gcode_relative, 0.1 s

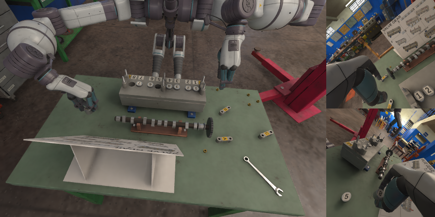R 791 -300 116, 10 1 -100, 0 100 1, 14, tips 22 33 153, 23 80 154, 9 56 78. L 668 244 223, 0 10 -100, -100 1 0, 25, tips 22 -26 153, 22 -90 155, 8 -54 93. Base. Camera 1171 38 651, -61 -3 -79, -9 100 3

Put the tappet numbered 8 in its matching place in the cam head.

T1 G91 G1 X-7.8 Y7.7 Z8.7 A-0.4 B-0.2 C4.0 S0.0
T2 G91 G1 X0.0 Y0.0 Z0.0 A0.0 B0.0 C0.0 S25.3
